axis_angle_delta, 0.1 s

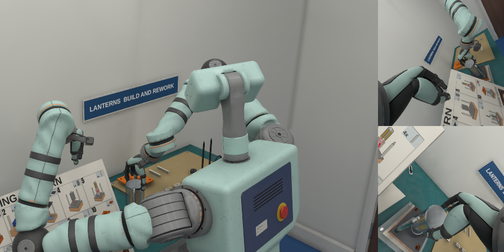R 440 -37 147, -1 0 -100, 100 -7 -1, 36, tips 13 7 105, 13 74 105, 5 37 52. L 426 200 324, 10 -14 -99, -58 80 -17, 9, tips 13 -29 105, 18 -50 105, 4 -50 106. Base. Camera -573 1013 957, 57 -73 -39, -78 -63 5

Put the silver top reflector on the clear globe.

right position: 0.0 0.0 0.1; gripper: 3.8; thumb: 0.0 -0.1 0.0; index: 0.0 0.2 0.0; middle: 0.0 0.0 0.0
left position: 0.0 0.0 0.0; rotation: 0.99 0.10 -0.05 0.1; gripper: 0.8; index: 0.0 0.0 -0.1; middle: 0.0 0.0 0.0
base: 0.0 0.0 0.0
